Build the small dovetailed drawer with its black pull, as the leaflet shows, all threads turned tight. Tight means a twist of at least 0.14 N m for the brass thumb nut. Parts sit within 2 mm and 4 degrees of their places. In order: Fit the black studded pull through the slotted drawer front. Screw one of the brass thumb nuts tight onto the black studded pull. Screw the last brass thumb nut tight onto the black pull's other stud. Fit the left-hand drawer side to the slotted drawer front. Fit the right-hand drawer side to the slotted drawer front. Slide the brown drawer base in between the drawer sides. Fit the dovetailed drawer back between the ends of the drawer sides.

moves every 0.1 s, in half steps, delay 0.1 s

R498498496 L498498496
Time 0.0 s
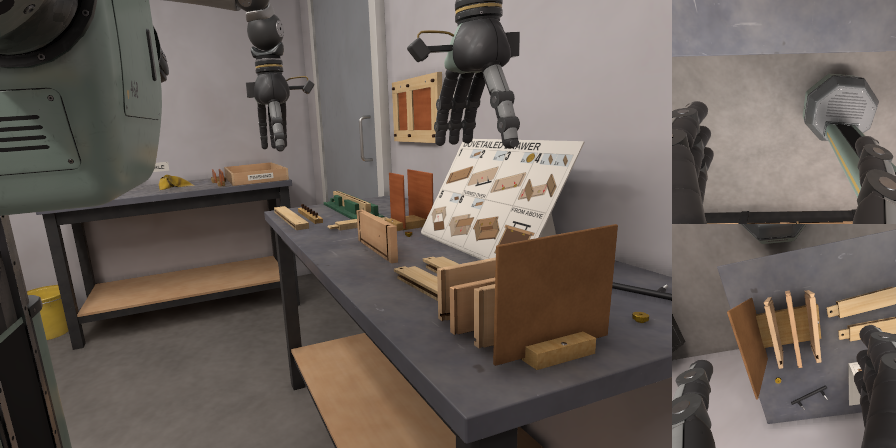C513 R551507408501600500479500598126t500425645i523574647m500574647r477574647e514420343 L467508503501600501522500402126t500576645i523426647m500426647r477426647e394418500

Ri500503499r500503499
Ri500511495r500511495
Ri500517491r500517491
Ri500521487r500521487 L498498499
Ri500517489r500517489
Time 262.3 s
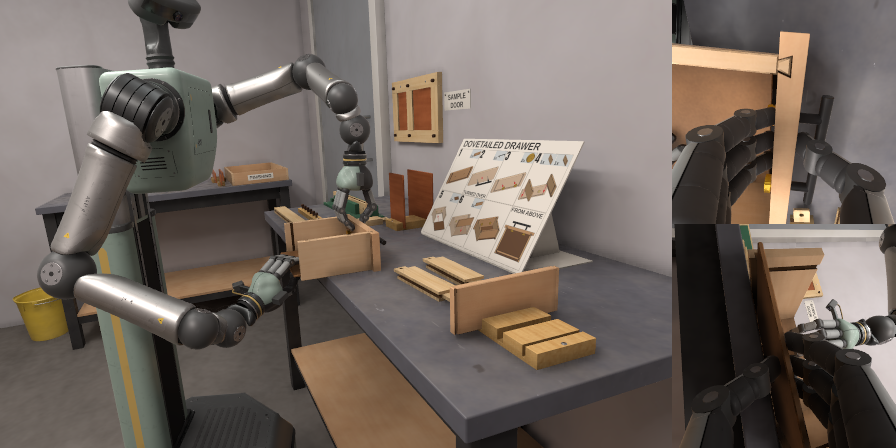C513 R472582505555473579484404479000t500490644i523507646m500506646r477506647e366562455 L510563531494600498596506526012t500516644i523487646m500487646r477487646e483463593

R513498505
R511498506
R506498504
hold
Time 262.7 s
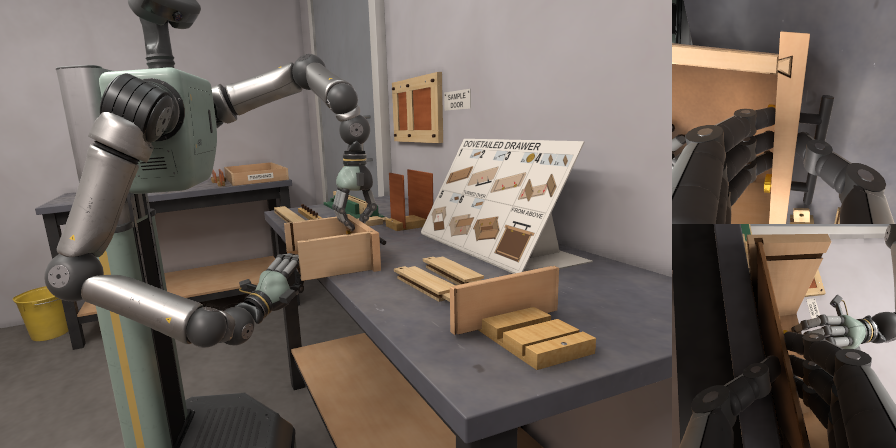C513 R475582506556474579484403479000t500490644i523507646m500506646r477506647e368563456 L510563531494600498596506526012t500516644i523487646m500487646r477487646e483463594

hold
Rt500511496i500493497m500492497r500492497
Rt500501500i500499500m500499500r500499500
Rt500499500i500501500m500501500r500501500
hold
Rt500500499i500501499m500501499r500501499
Rt500499499
Rt500496500i500505500m500505500r500505500
Rt500490500i500509501m500510500r500511500
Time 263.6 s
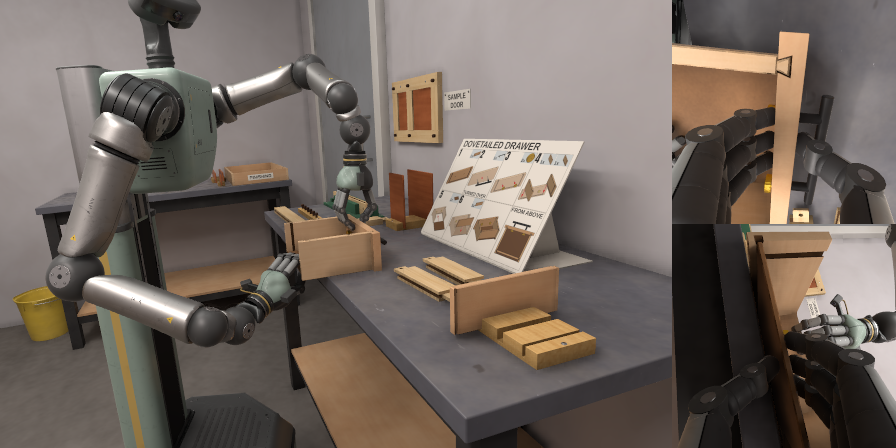C513 R476582506556474579484403479004t500487644i523509646m500509646r477508647e369564456 L510563531494600498596506527012t500516644i523487646m500487646r477487646e483463594

Rt500488500i500509501m500510500r500511500
Rt500492500
Rt500498500
Ri500502500
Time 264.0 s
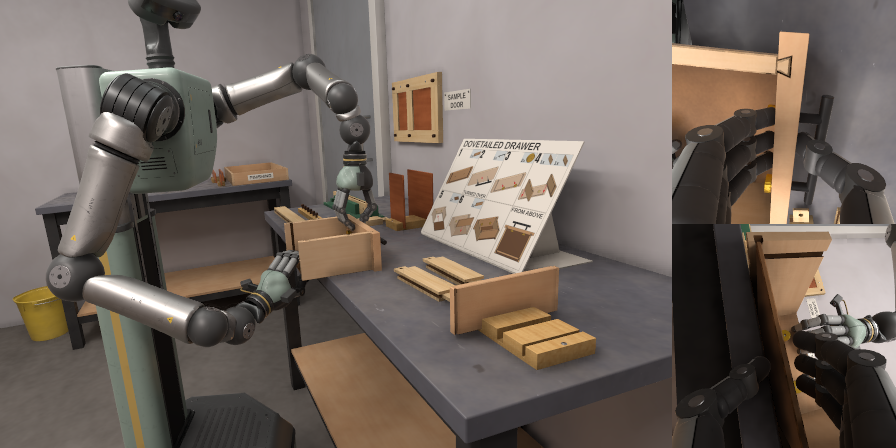C513 R476582506556474579484404479023t500477644i523518647m500518646r477518647e369564456 L510563531494600498596506527012t500516644i523487646m500487646r477487646e483463594

R492502491t500502501
R480508474
R467504460494500501500i500501500m500501500
R458490453483500501500
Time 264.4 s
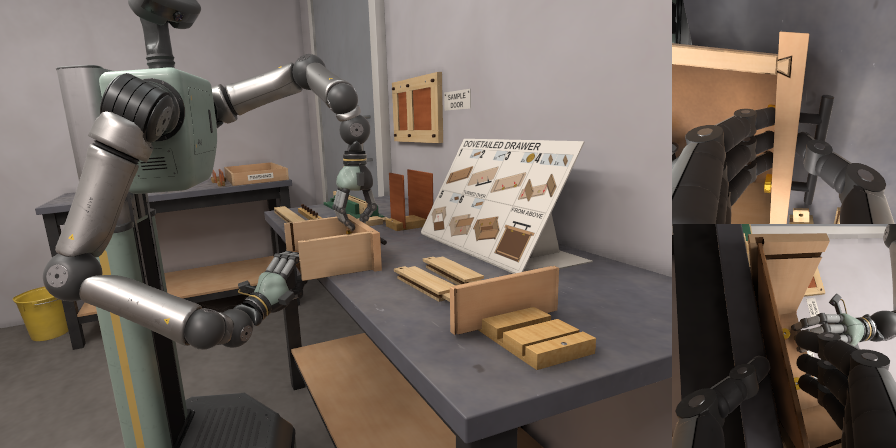C513 R474583503556474579484403479023t500478645i523519647m500519646r477520647e368563454 L510563531494600498596506526012t500516644i523487646m500487646r477487646e483463593

R448470446471500504500
R441454438459498505500
R454444433449496507500e438434457
R490442430444494507500
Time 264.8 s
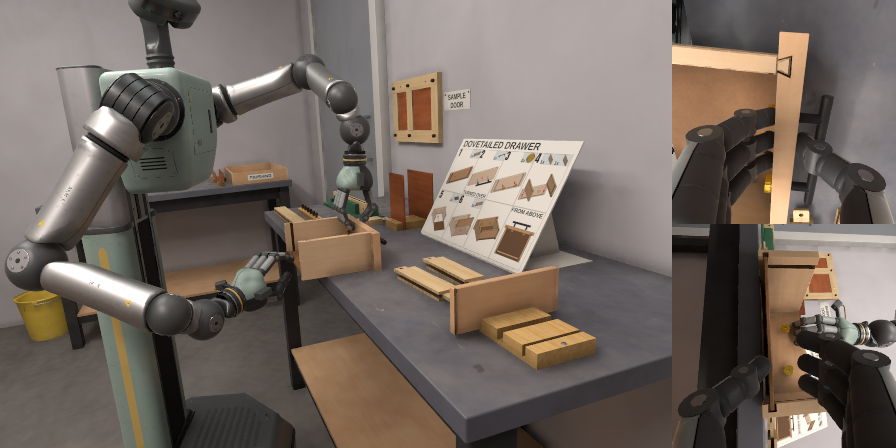C513 R463578491556492583487401500023t500479645i523520647m500520646r477520647e355552447 L510563531494600498596506526012t500516644i523487646m500487646r477487646e483463594

R531448436446492506500
R570456444450490506500
R592462452453490507500
R599466457455490506500
